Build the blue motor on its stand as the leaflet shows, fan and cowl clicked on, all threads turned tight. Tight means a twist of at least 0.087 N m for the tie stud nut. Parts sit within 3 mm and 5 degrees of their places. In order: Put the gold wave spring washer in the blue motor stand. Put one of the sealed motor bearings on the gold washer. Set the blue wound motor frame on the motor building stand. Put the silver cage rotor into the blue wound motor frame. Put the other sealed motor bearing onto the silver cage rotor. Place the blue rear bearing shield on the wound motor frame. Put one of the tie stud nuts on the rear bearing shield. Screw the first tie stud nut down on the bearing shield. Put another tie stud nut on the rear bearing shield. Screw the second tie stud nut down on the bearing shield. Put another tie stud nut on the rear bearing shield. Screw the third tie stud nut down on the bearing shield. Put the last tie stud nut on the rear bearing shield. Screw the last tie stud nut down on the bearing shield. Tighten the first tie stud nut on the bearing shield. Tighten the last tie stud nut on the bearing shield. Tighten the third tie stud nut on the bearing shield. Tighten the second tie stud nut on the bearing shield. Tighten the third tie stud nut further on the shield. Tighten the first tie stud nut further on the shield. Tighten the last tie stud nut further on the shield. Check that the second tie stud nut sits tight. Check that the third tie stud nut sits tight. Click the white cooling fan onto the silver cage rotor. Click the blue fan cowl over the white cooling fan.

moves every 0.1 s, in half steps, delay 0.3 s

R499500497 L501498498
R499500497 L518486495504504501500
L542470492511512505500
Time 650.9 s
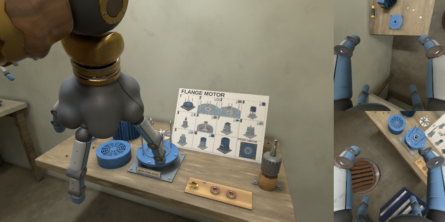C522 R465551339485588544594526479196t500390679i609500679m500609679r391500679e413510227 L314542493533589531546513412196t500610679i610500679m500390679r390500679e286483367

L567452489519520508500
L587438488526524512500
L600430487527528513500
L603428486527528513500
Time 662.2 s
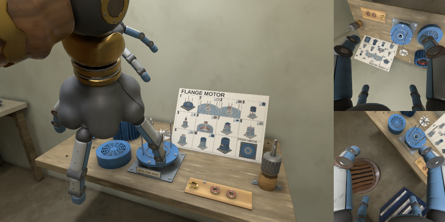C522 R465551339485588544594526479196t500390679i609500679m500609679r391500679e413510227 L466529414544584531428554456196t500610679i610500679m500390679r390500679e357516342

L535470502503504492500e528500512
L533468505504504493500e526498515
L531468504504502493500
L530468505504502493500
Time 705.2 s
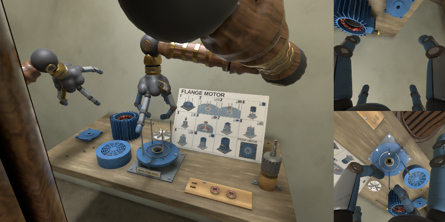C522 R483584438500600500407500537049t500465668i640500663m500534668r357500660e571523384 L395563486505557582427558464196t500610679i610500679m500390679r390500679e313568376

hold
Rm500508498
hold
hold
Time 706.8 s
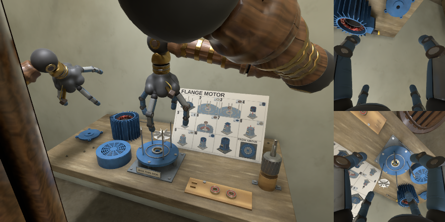C522 R493579429502599516413494549153t500411679i583500679m500583679r419500679e582525370 L395563486505557582427558464196t500610679i610500679m500390679r390500679e313567376

R543506461508516503500t500509500i488500500m500488500r512500500
R543504461507516504500t500509500i488500500m500488500r512500500
R544504459506518506500t500510500i488500500m500488500r512500500
R544504459502518504500t500511500i488500500m500487500r512500500
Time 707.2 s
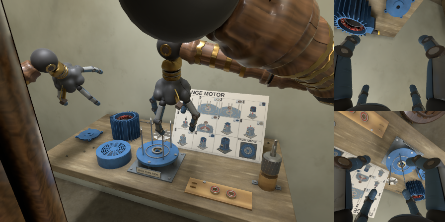C522 R502579421503596527421486559128t500422679i570500679m500570679r433500679e590529355 L395563485505557582427558464196t500610679i610500679m500390679r390500679e313567376

R543504461497518505500t500512500i487500500m500487500r512500500
R543502461492518504500t500513500i487500500m500487500r512500500e516500443
R544502462489518505500t500513500i487500500m500487500r512500500e513498448
R541504463489516505500t500513500i487500500m500487500r512500500e510500449
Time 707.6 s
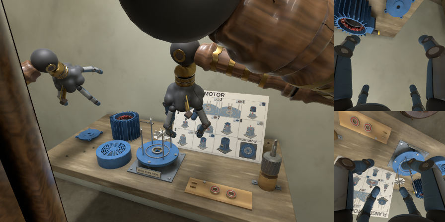C522 R511580413503595531430480568101t500435679i555500679m500555679r448500679e595532338 L396563485505557582427558464196t500610679i610500679m500390679r390500679e313567376

R539512466488516504500t500513500i494500500m500493500r505500500e509502453
R536520467485516504500t500513499i494500499m500493499r505500499e505502460
R535526468482516505500t500502499i496500499r503500499e503502466
R536526471483514503500t500503498i490500497m500491497r509500497
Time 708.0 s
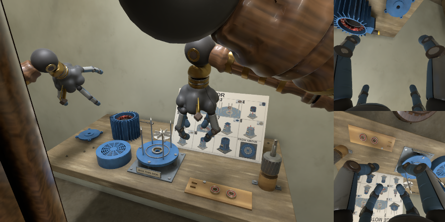C522 R520581405503597524440482578069t500451679i540500679m500540680r462500679e598533324 L396563486505557582427558464196t500610679i610500679m500390679r390500679e313567376

R532530473484512502500t500505500i498500500m500499500r501500500
R525536476487512501500t500504501r499500501
R519544482490510501500t500503501
R517550485492506502500t500501500i499500500m500499500r501500500
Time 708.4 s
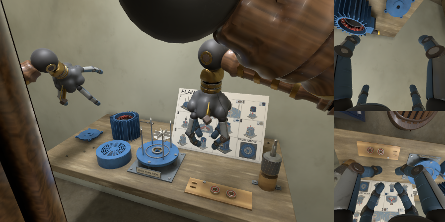C522 R528587398501599513450490586053t500460678i533500678m500532678r468500678e599533316 L396563485505557582427558464196t500610679i610500679m500390679r390500679e313567376

R513552487494506501500t500502500i501500500m500501500r499500500
R510552488494506501500t500502500
R508550491496504499500
R504546493
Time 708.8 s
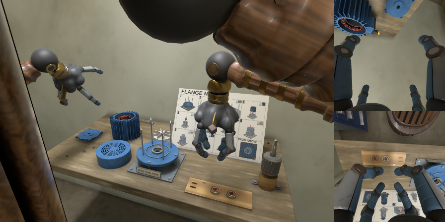C522 R533596394501600504456496590048t500465679i532500679m500533679r468500679e598536310 L396563485505557582427558464196t500610679i610500679m500390679r390500679e313567376

R503546495498502499500
R503546495
R502542497
R501534496500500500500
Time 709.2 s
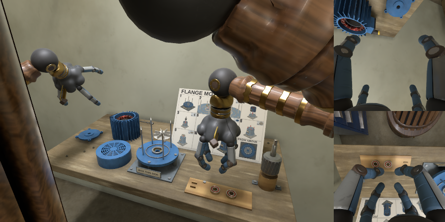C522 R535608392500600501459499591047t500467679i533500679m500533679r467500679e596540307 L396563485505557582427558464196t500610679i610500679m500390679r390500679e313567376

R499528497
R499524497
R499522497
R501520498
